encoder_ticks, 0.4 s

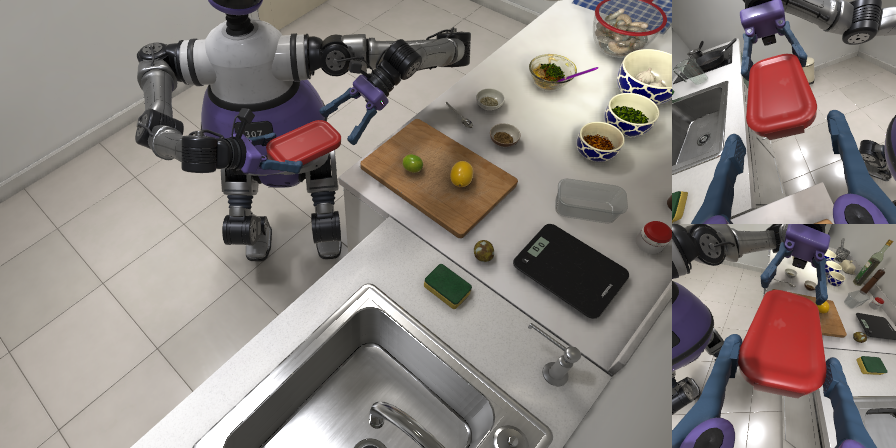R joints 93 -12 -43 39 -69 100 -62, 491 144 250, -48 70 -53, 82 57 1, 97. L joints 20 90 12 125 -52 56 -17, 402 271 245, 50 -73 -46, -82 -57 2, 100. Torso joints 145. Camera 1290 312 1083, -58 -5 -81, 0 100 -6
3107,1914,1560,2491,1262,3186,1344,97,2278,3075,2189,3467,1453,2683,1859,100,145

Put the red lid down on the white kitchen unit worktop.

3107,1915,1560,2492,1262,3186,1345,88,2122,3234,2245,3468,1574,2519,1762,100,145
